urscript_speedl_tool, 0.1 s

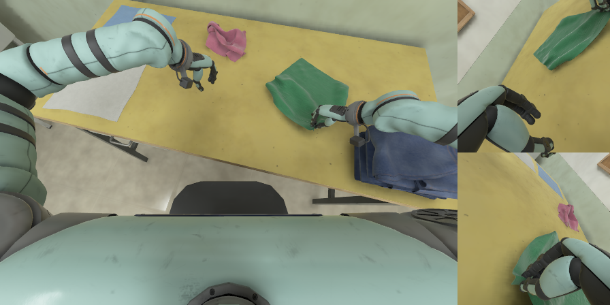R 298 470 262, 0 100 1, -66 -1 75, 0, tips 13 32 105, 17 43 106, 3 43 106. L -70 384 357, 0 100 0, -69 0 -73, 30, tips 13 -18 105, 17 -61 105, 4 -61 106. Base. Head 0 63. Camera 1326, 0 95 32, 100 0 0

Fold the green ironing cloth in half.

speedl(in_tool([0.103, -0.063, 0.018, 0.02, 0.06, -0.24]), a=5) # right
rq_move(255) # right
set_thumb([0.000, 0.000, 0.000]) # right
set_index([0.000, 0.000, 0.000]) # right
set_middle([0.000, 0.000, 0.000]) # right
speedl(in_tool([0.000, 0.000, 0.000, 0.00, 0.00, 0.00]), a=5) # left
rq_move(158) # left
set_thumb([0.000, 0.000, 0.000]) # left
set_index([0.000, 0.000, 0.000]) # left
set_middle([0.000, 0.000, 0.000]) # left
set_base([0.000, 0.000, 0.00])
set_head([0.00, 0.00])
